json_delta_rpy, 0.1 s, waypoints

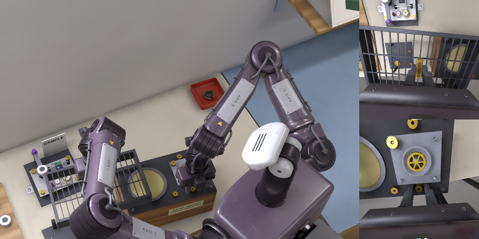R 311 -19 153, 0 0 -100, -40 -91 0, 25. L 485 216 245, 0 0 -100, -41 -91 0, 14. Base. Camera -234 713 1802, 38 -44 -82, -69 -72 7

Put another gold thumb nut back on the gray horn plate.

{"right": {"position": {"x": 0.3, "y": -0.3, "z": 0.7}, "rotation": {"roll": 0.3, "pitch": 0.2, "yaw": -0.1}, "grip": 0.00}, "left": {"position": {"x": -0.6, "y": -0.4, "z": 1.6}, "rotation": {"roll": 0.0, "pitch": 0.3, "yaw": 0.6}, "grip": 0.00}, "base": {"forward": 0.0, "left": -0.1, "turn_left": 0.0}}
